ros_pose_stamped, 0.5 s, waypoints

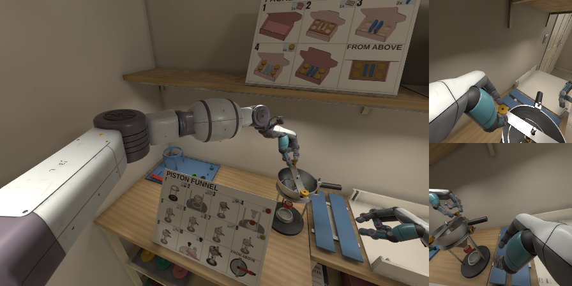R 518 -445 176, 27 71 -65, 93 -36 0, 10, tips 21 37 153, 23 80 154, 8 54 93. L 735 -254 268, -37 -36 -86, -71 71 1, 13, tips 21 -34 153, 23 -82 155, 9 -55 88. Base. Camera 139 11 695, 85 9 -52, 10 -99 0
right_pose: {position: {x: 0.5176, y: -0.4447, z: 0.1756}, orientation: {x: -0.749, y: -0.512, z: -0.346, w: 0.239}}
right_gripper: {position: 0.0099}
right_thumb: {thumb_x: 0.0210, thumb_y: 0.0367, thumb_z: 0.1532}
right_index: {index_x: 0.0232, index_y: 0.0797, index_z: 0.1545}
right_middle: {middle_x: 0.0081, middle_y: 0.0544, middle_z: 0.0928}
left_pose: {position: {x: 0.7350, y: -0.2538, z: 0.2683}, orientation: {x: 0.371, y: -0.889, z: 0.097, w: 0.249}}
left_gripper: {position: 0.0134}
left_thumb: {thumb_x: 0.0212, thumb_y: -0.0343, thumb_z: 0.1531}
left_index: {index_x: 0.0232, index_y: -0.0815, index_z: 0.1549}
left_middle: {middle_x: 0.0088, middle_y: -0.0546, middle_z: 0.0876}
base: {forward: 0.0000, left: 0.0000, turn_left: 0.000}

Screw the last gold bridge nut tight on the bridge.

right_pose: {position: {x: 0.5174, y: -0.4458, z: 0.1747}, orientation: {x: -0.749, y: -0.512, z: -0.345, w: 0.239}}
right_gripper: {position: 0.0101}
right_thumb: {thumb_x: 0.0210, thumb_y: 0.0364, thumb_z: 0.1532}
right_index: {index_x: 0.0230, index_y: 0.0795, index_z: 0.1544}
right_middle: {middle_x: 0.0080, middle_y: 0.0545, middle_z: 0.0930}
left_pose: {position: {x: 0.7317, y: -0.2535, z: 0.2682}, orientation: {x: 0.549, y: -0.791, z: 0.150, w: 0.225}}
left_gripper: {position: 0.0131}
left_thumb: {thumb_x: 0.0214, thumb_y: -0.0344, thumb_z: 0.1531}
left_index: {index_x: 0.0232, index_y: -0.0810, index_z: 0.1549}
left_middle: {middle_x: 0.0088, middle_y: -0.0548, middle_z: 0.0919}
base: {forward: 0.0000, left: -0.0002, turn_left: 0.000}
